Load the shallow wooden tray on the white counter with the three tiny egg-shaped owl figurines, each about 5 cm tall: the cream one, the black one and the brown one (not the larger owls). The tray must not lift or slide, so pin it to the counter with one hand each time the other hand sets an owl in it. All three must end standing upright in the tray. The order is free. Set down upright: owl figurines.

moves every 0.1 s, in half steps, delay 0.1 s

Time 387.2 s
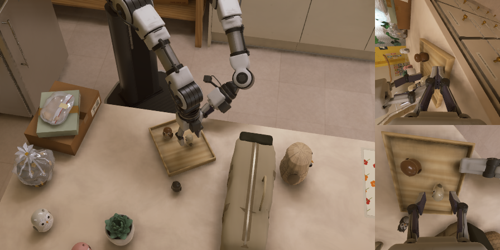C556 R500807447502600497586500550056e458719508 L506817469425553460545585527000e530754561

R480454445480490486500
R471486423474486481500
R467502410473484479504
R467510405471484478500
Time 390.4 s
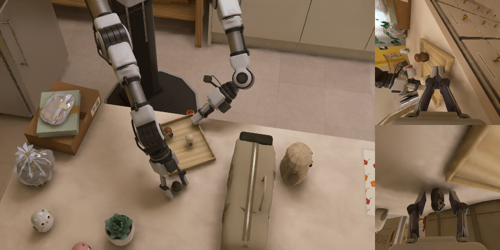C556 R490819405535586463573500569054e443746494 L506817469425553460545585527000e530754561

R499498507500500500460
hold
hold
R499496507
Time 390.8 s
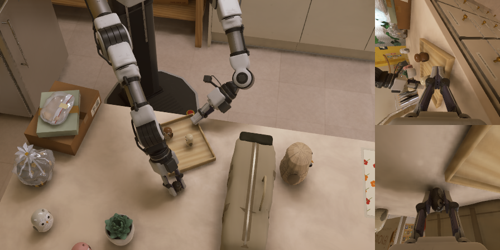C556 R490819405535586463573500569028e443746494 L506817469425553460545585527000e530754561

R497484509
R492470511
R488448516
R485434522
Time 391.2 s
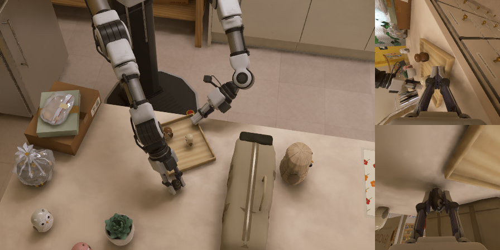C556 R490816405535586463573500569028e442742494 L506817469425553460545585527000e530754561

R488438519500500500500
R490454516
R495476509
hold
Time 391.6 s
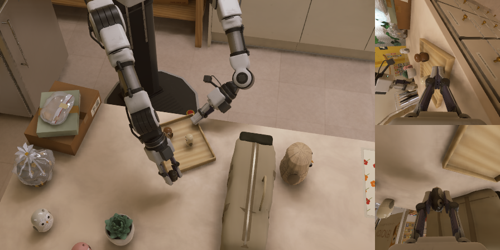C556 R487806408535586463573500569028e440728495 L506817469425553460545585527000e530754561

hold
hold
R500498520500494500500
R501496540500486500500
R499494568500476500500
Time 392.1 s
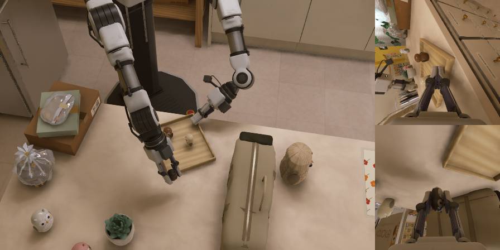C556 R487806409535586464572500569028e439726495 L506817469425553460545585527000e530754561

R498494586500466500500
R498496598501462501500
R499500599501460501500
R506520578501468501500
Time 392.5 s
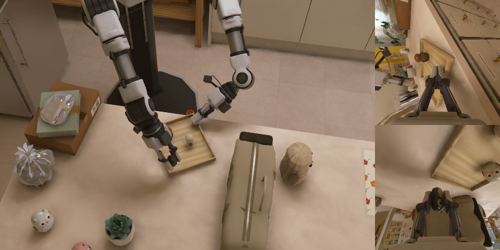C556 R487805425542586471555501583028e435711499 L506817469425553460545585527000e530754561

R512540553503478500500
R517556522503488500500
R519554507
R514544500
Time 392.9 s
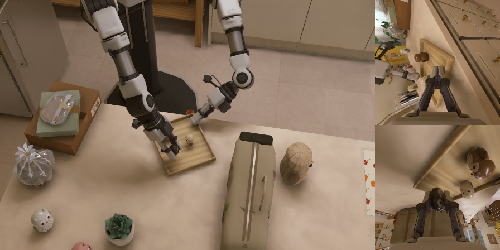C556 R488811433545586478544500590028e436712499 L506817469425553460545585527000e530754561

R510530498
hold
R501504501499500499526
hold
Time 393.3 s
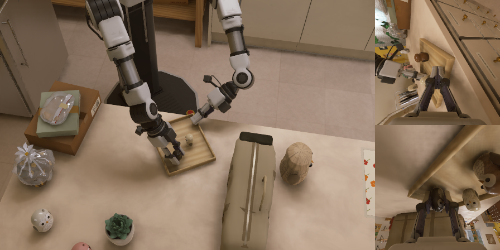C556 R491818433545586478543500590028e439718497 L506817469425553460545585527000e530754561

hold
hold
hold
hold
R497482506 L500492508
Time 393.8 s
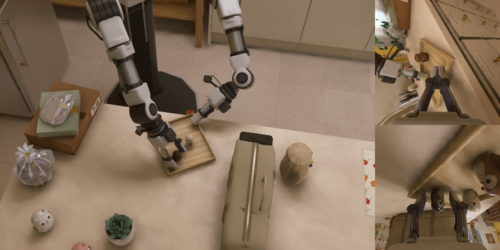C556 R490818433546586478543500590054e439718497 L506817469425553460545585527000e530754561

R493464507 L500482508
R483434509 L502470507
R472412512499500501517 L503460511500500500510
R456402508 L512450520500500500506
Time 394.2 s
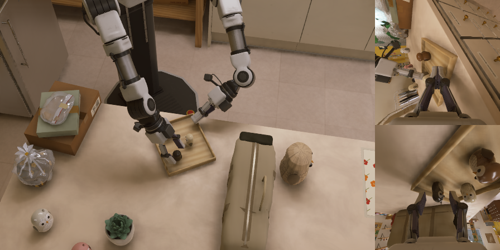C556 R488808433546586478544500590055e434709499 L507813469425553460545585528000e530748561

R443406501500500500534 L523440531499500499540
R432416493 L529428547500500500540
R430424489501500501510 L528418563500502500540
R442442489 L523412572500502500540
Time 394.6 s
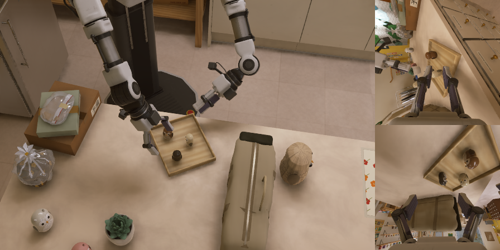C556 R476792432546586477544500590096e421698502 L511801476426553460545585528046e530729562

R459460494 L520414572500502500540
R479478499 L517432560501502501539
L512452545501502501500
L506476523
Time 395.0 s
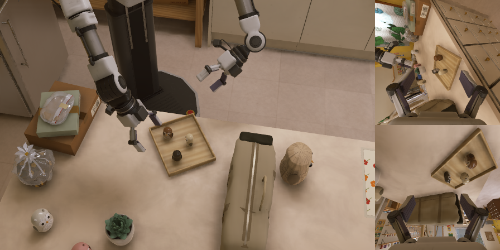C556 R471787431546586478544500590096e416696502 L514788487426553460545585528096e529713567

hold
L499498504
hold
hold
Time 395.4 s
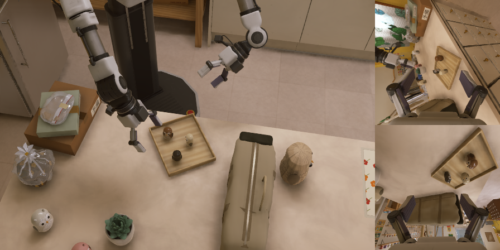C556 R471787431545586478544500590096e416696502 L515787488425553460545585528096e529710568

hold
hold
R500496503 L502498507
R499496504 L502496507
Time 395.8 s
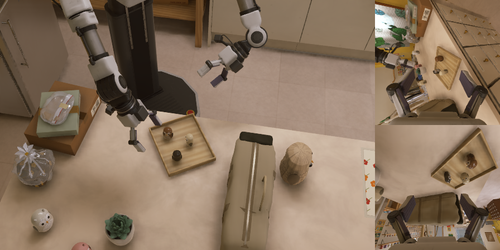C556 R471787431545586478544500590096e416696503 L515787488425553460545585528096e529710568

R499496504
hold
hold
hold
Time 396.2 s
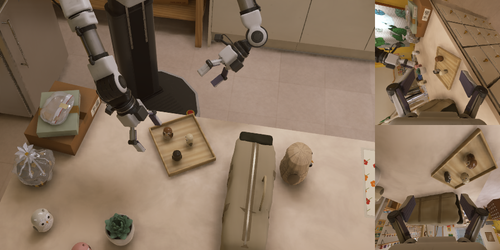C556 R471787431545586478544500590096e416696503 L515786489425553460545585528096e529710568

hold
hold
hold
hold
